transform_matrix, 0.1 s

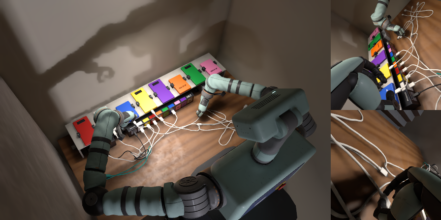R 446 -178 819, 16 10 -98, -54 84 0, 2, tips 15 27 90, 15 48 92, 6 36 54. L 473 228 1042, 9 2 -100, -26 97 0, 9, tips 15 -24 90, 14 -55 92, 5 -36 62. Base. Camera -86 446 2074, 44 -32 -84, -56 -83 2
right matrix: -0.827 -0.539 0.164 0.446 -0.529 0.843 0.101 -0.178 -0.192 -0.003 -0.981 0.819; gripper: 0.002; thumb: 0.015 0.027 0.090; index: 0.015 0.048 0.092; middle: 0.006 0.036 0.054
left matrix: -0.963 -0.255 0.086 0.473 -0.255 0.967 0.019 0.228 -0.088 -0.004 -0.996 1.042; gripper: 0.009; thumb: 0.015 -0.024 0.090; index: 0.014 -0.055 0.092; middle: 0.005 -0.036 0.062
base: 0.000 0.000 0.000

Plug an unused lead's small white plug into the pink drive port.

right matrix: -0.831 -0.531 0.163 0.446 -0.522 0.847 0.099 -0.179 -0.191 -0.003 -0.982 0.827; gripper: 0.000; thumb: 0.016 0.040 0.084; index: 0.018 0.035 0.084; middle: 0.006 0.037 0.053
left matrix: -0.963 -0.255 0.086 0.473 -0.255 0.967 0.019 0.228 -0.088 -0.004 -0.996 1.043; thumb: 0.015 -0.023 0.091; middle: 0.005 -0.036 0.063
